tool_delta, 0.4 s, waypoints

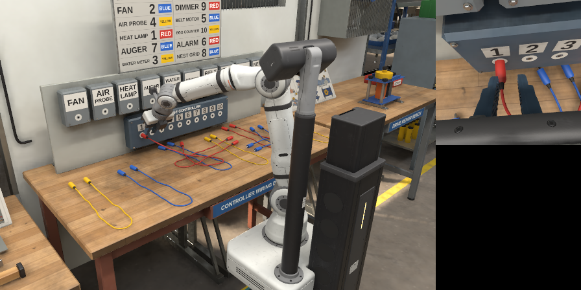R -260 546 1385, -42 77 49, 76 0 65, 24. Base. Camera 661, 0 40 92, 100 -1 0

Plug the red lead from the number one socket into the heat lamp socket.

R453636459474488534485 B500500500
